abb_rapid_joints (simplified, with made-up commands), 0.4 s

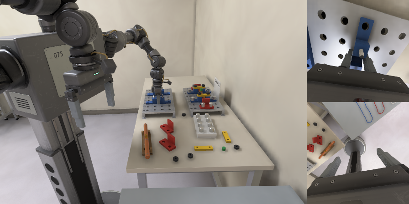R joints 119 27 -82 138 -84 33 -155, 352 -159 390, 0 0 -100, 0 -100 0, 110. L joints 60 100 -106 116 -45 -14 -56, 192 583 55, 0 0 -100, 40 -92 0, 32. Torso joints 860. Camera 680 -471 611, -40 81 -43, 90 42 -6
T_ROB_R: MoveAbsJ [118.6,26.6,-81.6,138.2,-83.9,32.6,-154.7], v10, fine, tool0;
T_ROB_R: g_MoveTo 110.0;
T_ROB_L: MoveAbsJ [59.6,99.8,-106.3,116.1,-45.2,-13.9,-56.4], v10, fine, tool0;
T_ROB_L: g_MoveTo 32.2;
Set_torso [860.0];

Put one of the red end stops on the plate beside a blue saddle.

T_ROB_L: MoveAbsJ [59.7,100.2,-105.8,116.6,-45.9,-13.8,-56.3], v10, fine, tool0;
T_ROB_L: g_MoveTo 44.8;
